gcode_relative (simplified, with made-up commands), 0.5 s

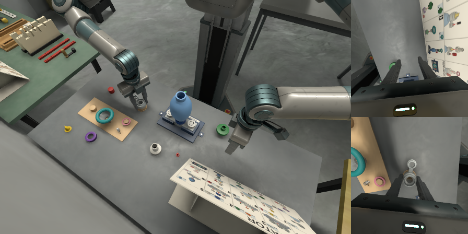R 453 -160 36, 0 0 -100, -94 33 0, 47. L 459 302 121, 0 0 -100, 100 0 0, 60. Base. Camera 767 260 713, -43 -29 -86, -53 85 -2

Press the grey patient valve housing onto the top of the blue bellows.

T1 G91 G1 X-0.8 Y7.9 Z45.4 A0.1 B-0.1 C1.3 S36.8
T2 G91 G1 X40.8 Y-15.2 Z22.7
